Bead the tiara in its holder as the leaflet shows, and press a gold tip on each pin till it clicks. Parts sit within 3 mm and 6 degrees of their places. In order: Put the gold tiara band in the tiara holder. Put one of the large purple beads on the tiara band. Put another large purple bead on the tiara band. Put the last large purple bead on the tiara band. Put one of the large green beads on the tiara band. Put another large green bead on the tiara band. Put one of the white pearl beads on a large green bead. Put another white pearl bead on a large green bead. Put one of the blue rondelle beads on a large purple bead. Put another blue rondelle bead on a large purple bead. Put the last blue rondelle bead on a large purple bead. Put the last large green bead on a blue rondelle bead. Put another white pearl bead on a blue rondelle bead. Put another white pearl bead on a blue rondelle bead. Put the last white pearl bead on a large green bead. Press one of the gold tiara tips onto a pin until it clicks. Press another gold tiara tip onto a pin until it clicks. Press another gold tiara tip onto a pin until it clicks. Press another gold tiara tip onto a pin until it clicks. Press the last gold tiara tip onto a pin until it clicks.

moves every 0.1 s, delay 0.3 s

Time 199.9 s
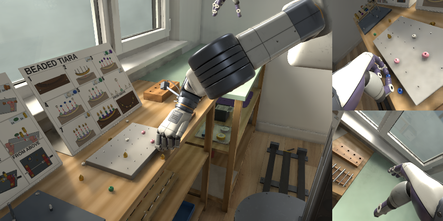C526 R568531564500600500411500545096t515488623i521606624m504606625r487607622l472604602e661503593 L497619421493600506560500580000t518465606i519443608m507456565r490459558l478459553e523535365

L500499500
L500493500
L501486502
L502480507
L505480512500501499500
L505484513500504499500
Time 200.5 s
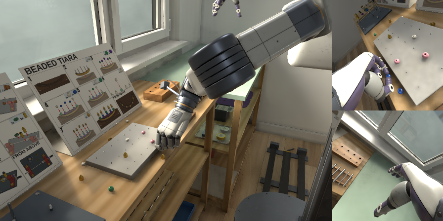C526 R568531564500600500411500545096t515488623i521606624m504606625r487607622l472604602e661503593 L497617421493600506560500580000t518465606i519443608m507456565r490459558l478459553e523534364

L504490512500509500500e496494504
L503494510500514500500
L504495510500517500500
L504495512500519500500
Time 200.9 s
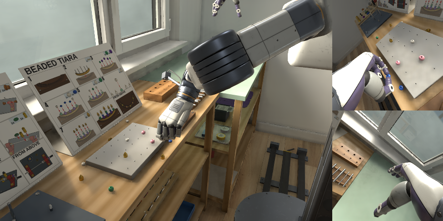C526 R568531564500600500411500545096t515488623i521606624m504606625r487607622l472604602e661503593 L499610425493600506563500578000t518465606i519443608m507456565r490459558l478459553e522533365

L505494515500519500500
L506494518500520500500
L507494519500519500500
L507494520500519500500
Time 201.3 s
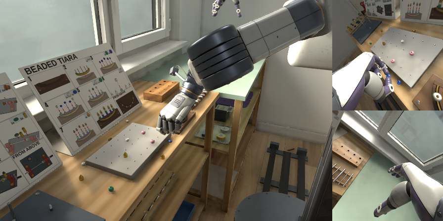C526 R568531564500600500411500545096t515488623i521606624m504606625r487607622l472604602e661503593 L500608429495600507579500562000t518465606i519443608m507456565r490459558l478459553e522531364

L507493521501520500500
L507493521501520500500e498495502
L507494520501519500500e497493502
L507494521500519500500
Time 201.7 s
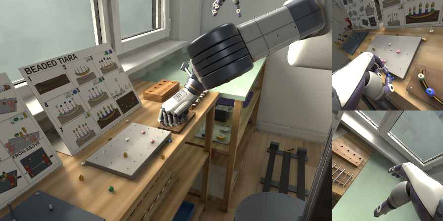C526 R568531564500600500411500545096t515488623i521606624m504606625r487607622l472604602e661503593 L503606437497600508592500540000t518465606i519443608m507456565r490459558l478459553e522530365

L508494521500520500500
L508493521500520500500
L507493520500520500500
L506493520501519500500
